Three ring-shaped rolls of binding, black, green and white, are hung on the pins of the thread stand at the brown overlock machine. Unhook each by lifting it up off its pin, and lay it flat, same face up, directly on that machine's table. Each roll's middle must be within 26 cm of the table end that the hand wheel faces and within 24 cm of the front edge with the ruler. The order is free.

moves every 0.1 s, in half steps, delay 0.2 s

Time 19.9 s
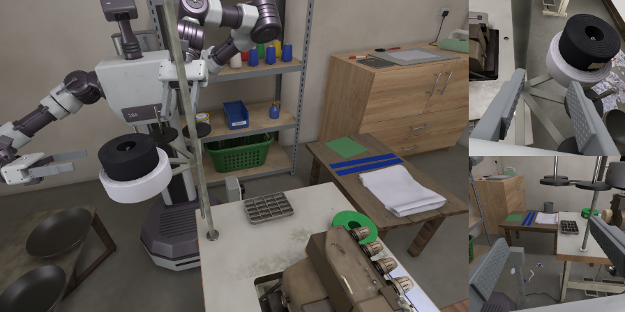C536 R388593380595507530531473409104e289602415 L459561366494556418400500508052e512519453

L427470440500472500500e349434454
L437472433501468502500e343454456
L447480430503468500500e345472459
L461488431503470500500e358494462
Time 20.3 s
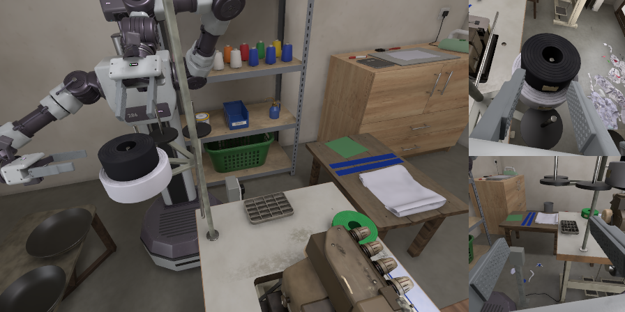C536 R388593380595507530531473409104e289602415 L444556356507556417400500491052e489506446

L479500445500478500500e400510464
L493510462500486500500
L505512481
L507510492498498501500
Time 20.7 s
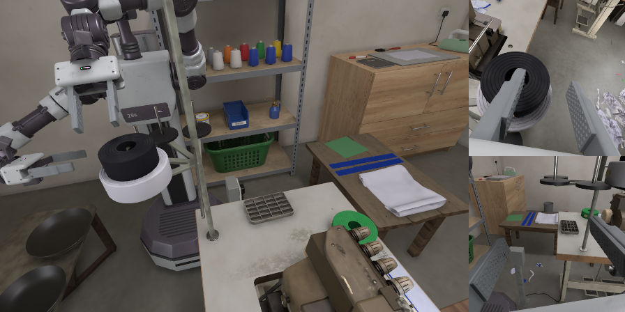C536 R387593380595507530531473409104e289602415 L434554340525557422405500469052e458504437

L504504499
L501500502500500500500
hold
hold
